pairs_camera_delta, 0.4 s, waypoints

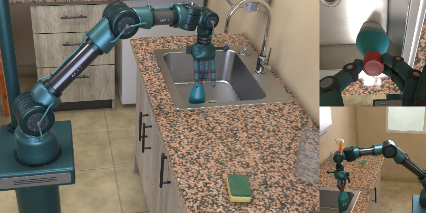R 167 -134 1957, -6 83 55, 16 55 -82, 26, tips 0 -24 143, 35 88 140, 12 20 146, -12 21 146, -35 88 140. Camera 1050, 5 -83 -55

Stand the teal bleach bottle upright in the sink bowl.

position x=-2 y=+0 z=+6 grip=-15 thumb thumb_x=+0 thumb_y=+16 thumb_z=-5 index index_x=+0 index_y=+0 index_z=+0 middle middle_x=+0 middle_y=-14 middle_z=-5 ring ring_x=+0 ring_y=-13 ring_z=-4 little little_x=+0 little_y=+0 little_z=+0
